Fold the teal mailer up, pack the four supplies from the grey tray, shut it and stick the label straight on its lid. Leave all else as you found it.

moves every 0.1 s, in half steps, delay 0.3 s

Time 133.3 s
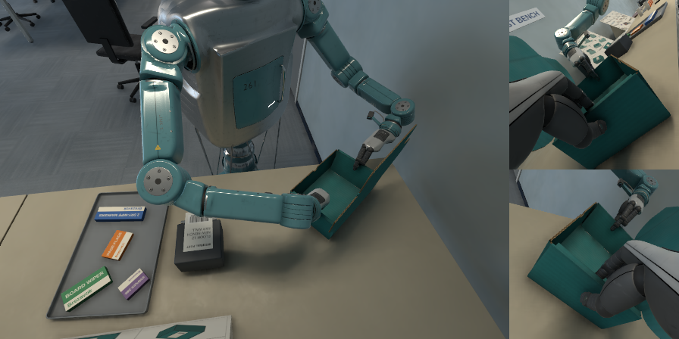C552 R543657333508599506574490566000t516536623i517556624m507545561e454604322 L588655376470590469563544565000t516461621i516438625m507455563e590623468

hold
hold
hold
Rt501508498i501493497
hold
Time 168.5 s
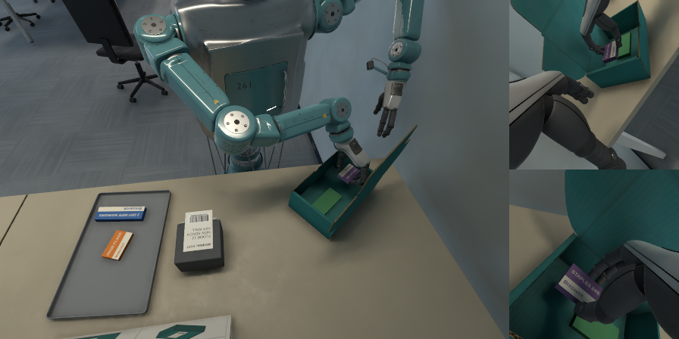C552 R575651363500600500569500428037t516520624i522573626m504573625e489598355 L608636410500600500516500599096t515512623i521394624m504394625e613538484

R499528498
R499516498t500507499i499496499m500497500
Rt500503500i500499500m500499500
Rt501500500i500501500m499500500
R500502500t501499500i500501500m500501500
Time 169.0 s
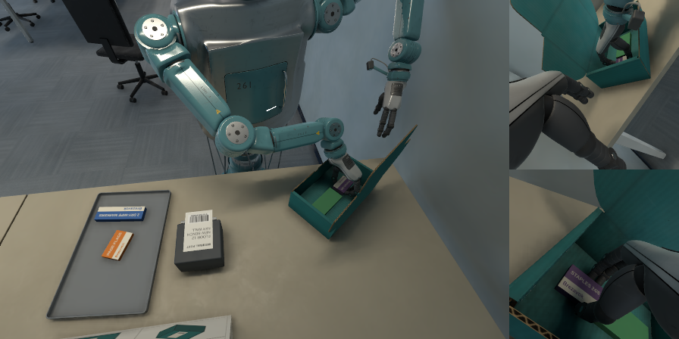C552 R575667364500600500569500428037t515520624i522572626m505573624e487608361 L608636410500600500516500599096t515512623i521394624m504394625e613538484

Rt501498500i500502500m500502500
Rt500498500i500503500m500503500
Rt500495500i500506500m500505500
Rt500494500i500504500
Rm500502500
Rt500496500
hold
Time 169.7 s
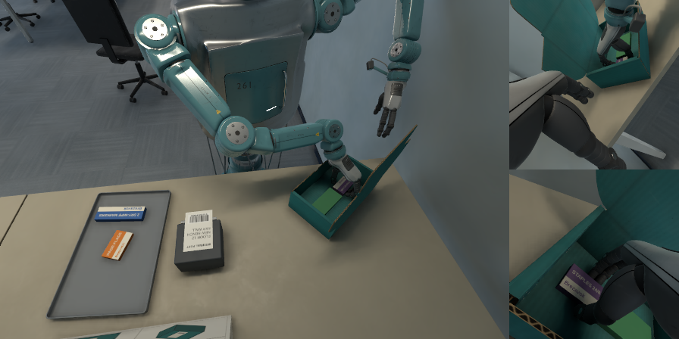C552 R575667364500600500569499428046t515517624i521578626m504578625e487608362 L608636410500600500516500599096t515512623i521394624m504394625e613538484

Rt500501500
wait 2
R500482500t500502500
R500458500
R499424498t500501500
R496402495501502502500t500497500i500503500m500503500e502460471
R481406482t500493500i500507500m500507500e491460463
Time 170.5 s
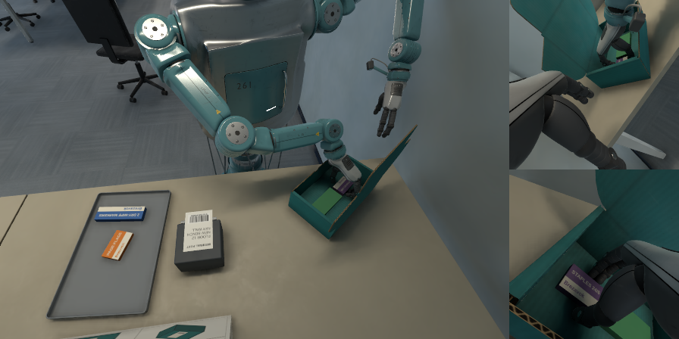C552 R575666364500600500569499428050t515514624i521579626m504579625e487608361 L608636410500600500516500599096t515512623i521394624m504394625e613538484

R461428463500504500500e473460448
R436460440500508500500e446466434
R418486421500510500500e423482434
R408498412501510502500e407496444
R406500411501512502500e403498455
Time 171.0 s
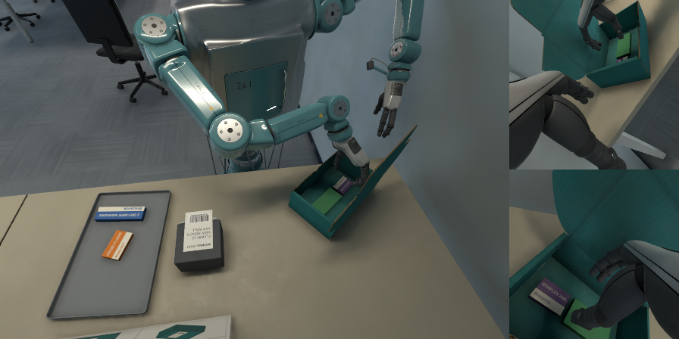C552 R571644359500600500568499427060t515509625i521584626m504585625e484599352 L608636410500600500516500599096t515512623i521394624m504394625e613538484

R406500411500512500500e402502464
R408500410500512500500e401504472
R407502408501510502500
R406500411501510502500
R403500420500512500500
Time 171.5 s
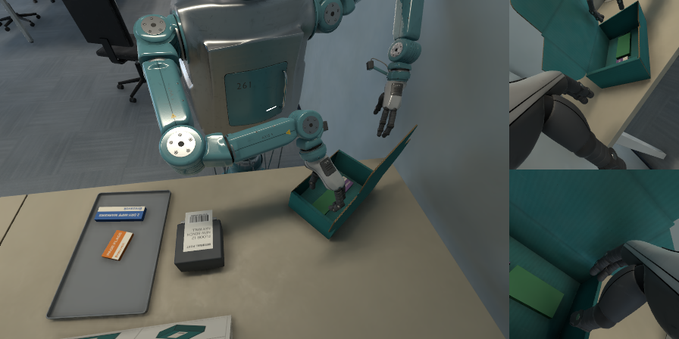C552 R546642337501600500560499420063t515508624i521586626m504586625e460597338 L608636410500600500516500599096t515512623i521394624m504394625e613538484

R399500433500514500500e403484497
R389498458500514500500
R381496482500514500500
R374496499501516502500
R372494504501518502500
